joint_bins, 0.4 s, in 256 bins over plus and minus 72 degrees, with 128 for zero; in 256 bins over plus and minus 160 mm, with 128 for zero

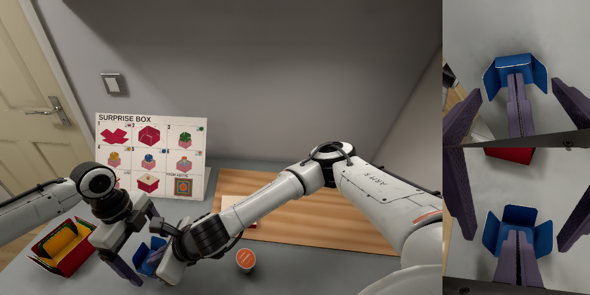R joints 71 37 -102 120 -150 51 -122, 443 -4 26, 46 45 -77, 70 -71 0, 2. L joints 78 16 -88 82 92 -82 109, 442 -4 55, -17 -18 -97, 70 -71 0, 110. Torso joints 361. Base. Camera 147 -44 549, 72 -41 -56, -50 -87 0

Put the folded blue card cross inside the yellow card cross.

128 128 128 128 128 128 128 12 128 128 128 128 128 128 128 90 128 128 128 128
